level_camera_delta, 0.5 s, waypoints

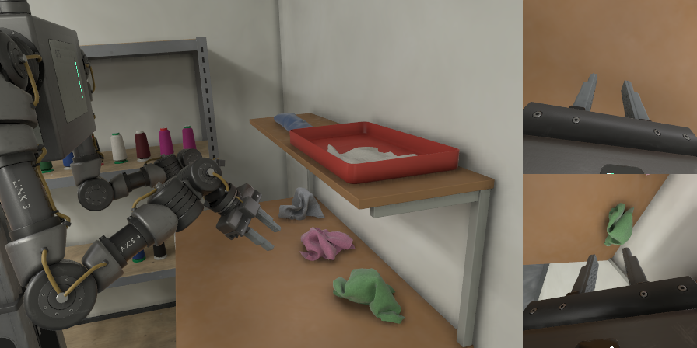R -5 380 751, 66 74 14, 38 -49 79, 39. L -175 497 1247, 44 89 10, 22 0 -98, 39. Base. Camera 592, -2 30 95, 100 7 0

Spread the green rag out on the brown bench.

R549580537459454485503 L500500500
